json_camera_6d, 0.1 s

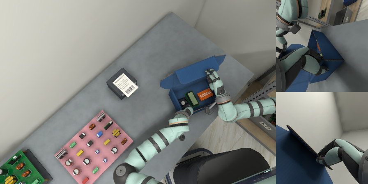R 315 -84 968, -36 -72 59, -12 -59 -80, 5, tips 12 31 104, 16 48 107, 3 50 106. L 218 94 1058, -22 -3 98, -85 50 -17, 8, tips 13 -27 104, 18 -47 106, 4 -49 106. Base. Camera 1096, 0 -33 -94
{"right": {"position": [0.315, -0.084, 0.968], "rotation": [-0.926, 0.357, -0.124, -0.120, -0.589, -0.799], "gripper": 0.005, "thumb": [0.012, 0.031, 0.104], "index": [0.016, 0.048, 0.107], "middle": [0.003, 0.050, 0.106]}, "left": {"position": [0.218, 0.094, 1.058], "rotation": [0.481, 0.866, 0.136, -0.850, 0.499, -0.172], "gripper": 0.008, "thumb": [0.013, -0.027, 0.104], "index": [0.018, -0.047, 0.106], "middle": [0.004, -0.049, 0.106]}, "base": [0.000, 0.000, 0.000]}

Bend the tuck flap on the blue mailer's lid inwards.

{"right": {"position": [0.327, -0.064, 0.939], "rotation": [-0.926, 0.358, -0.123, -0.145, -0.636, -0.758], "gripper": 0.009, "thumb": [0.013, 0.030, 0.104], "index": [0.017, 0.050, 0.107], "middle": [0.003, 0.052, 0.106]}, "left": {"position": [0.218, 0.094, 1.055], "rotation": [0.482, 0.866, 0.136, -0.849, 0.500, -0.173], "gripper": 0.011, "thumb": [0.013, -0.026, 0.104], "index": [0.018, -0.048, 0.106], "middle": [0.004, -0.051, 0.106]}, "base": [0.000, 0.000, 0.000]}
